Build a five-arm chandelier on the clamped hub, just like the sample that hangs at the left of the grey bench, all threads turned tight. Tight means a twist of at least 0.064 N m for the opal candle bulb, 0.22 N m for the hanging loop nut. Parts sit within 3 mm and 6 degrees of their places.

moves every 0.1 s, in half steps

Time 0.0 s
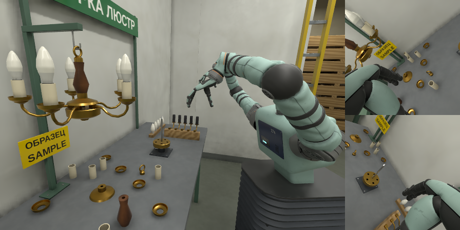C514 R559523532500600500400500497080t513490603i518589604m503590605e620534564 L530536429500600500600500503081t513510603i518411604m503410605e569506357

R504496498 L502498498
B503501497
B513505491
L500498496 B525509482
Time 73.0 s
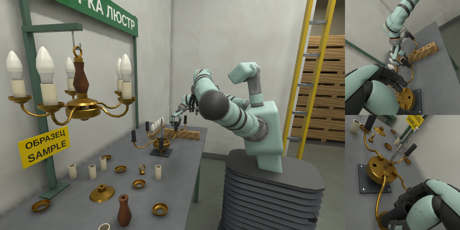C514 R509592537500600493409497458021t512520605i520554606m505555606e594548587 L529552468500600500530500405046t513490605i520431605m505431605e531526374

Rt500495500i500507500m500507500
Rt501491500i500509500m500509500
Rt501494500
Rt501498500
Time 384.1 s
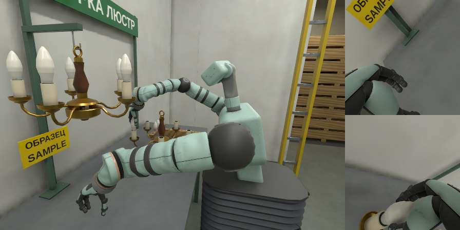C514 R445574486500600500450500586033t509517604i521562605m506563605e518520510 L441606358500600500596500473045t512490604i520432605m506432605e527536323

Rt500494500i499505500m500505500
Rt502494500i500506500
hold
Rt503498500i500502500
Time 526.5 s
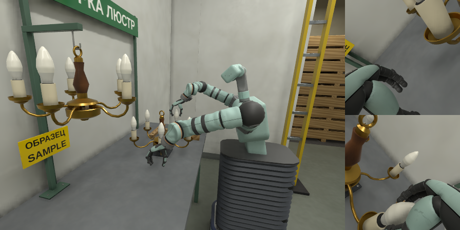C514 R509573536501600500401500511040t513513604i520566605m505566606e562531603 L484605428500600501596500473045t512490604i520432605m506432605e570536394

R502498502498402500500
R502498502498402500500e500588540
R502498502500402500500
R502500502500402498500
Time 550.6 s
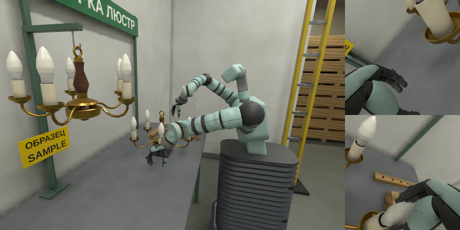C514 R509574536500600500446500584033t507516604i521562605m504562605e565513576 L484606428500600500596500473045t512490604i520432605m506432605e570536394

Rt504494500i499506500m500507500
Rt504495500m501505500
Rt504498500m501502500
hold
hold
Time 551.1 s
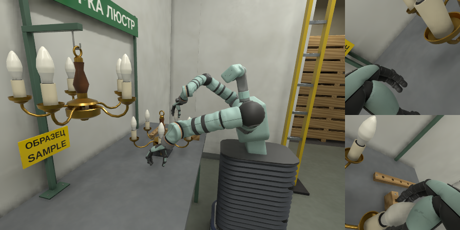C514 R509574536500600500446500584044t512511604i520567605m505568605e565513576 L484606428500600500596500473045t512490604i520432605m506432605e570536394

R502496502
R502484502e496506502
R504468502t500499500i500501500m500501500
R504444504500498500500
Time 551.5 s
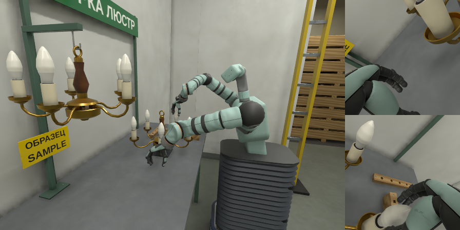C514 R509570537500600500446500584044t512511604i520568605m505568605e565513577 L484606428500600500596500473045t512490604i520432605m506432605e570536394

R505422508500494500500
R514422521500490500500
R522436538500486500500
R531468565500482500500
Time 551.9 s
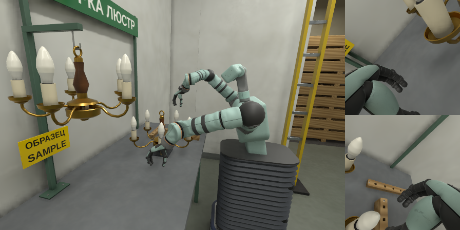C514 R512555542500600500439500579045t512510604i520568605m505569605e571506582 L484606428500600501596500473045t512490604i520432605m506432605e570536394

R539498586500482500500
R540520594500480500500e526524614
R538534595500480498500
R534540595500480498500
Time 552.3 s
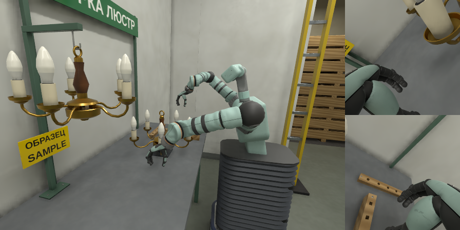C514 R520561563500600500427500569045t512510604i520568605m505569605e578509606 L484606428500600500596500473045t512490604i520432605m506432605e570536394

R530540595500480498500
R528536598500480500500
R526530598502480500500
R525518586502484498500
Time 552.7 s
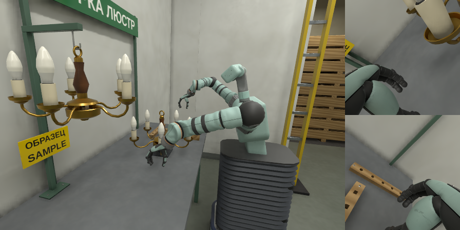C514 R525569584500600500417500556045t512510604i520568605m505569605e590521628 L484605428500600500596500473045t512490604i520432605m506432605e570536394

R523506570500486498500
R519500548500490500500
R515496527
R509494511500498500500
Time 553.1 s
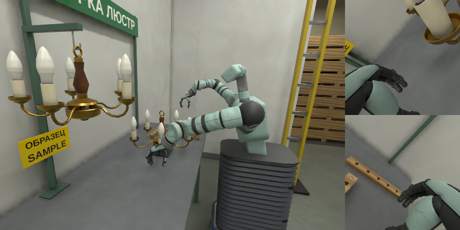C514 R529569593500600500414500551045t512510604i520568605m505569605e600525636 L484605428500600500596500473045t512490604i520432605m506432605e570536394

hold
hold
hold
R502498502
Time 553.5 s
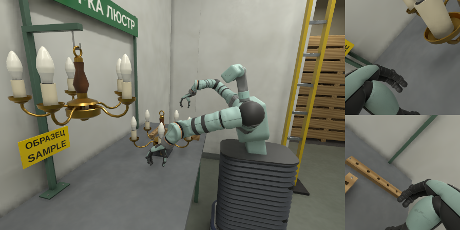C514 R529569593500600500414500551045t512510604i520568605m505569605e600526637 L484606428500600500596500473045t512490604i520432605m506432605e570536394

hold
hold
hold
hold
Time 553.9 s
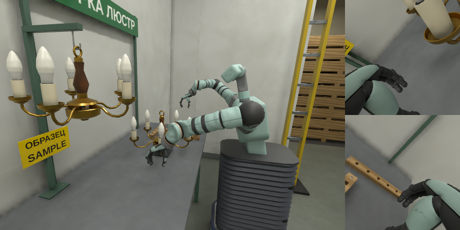C514 R529569593500600500414500551045t512510604i520568605m505569605e600526637 L484606428500600500596500473045t512490604i520432605m506432605e570536394

done
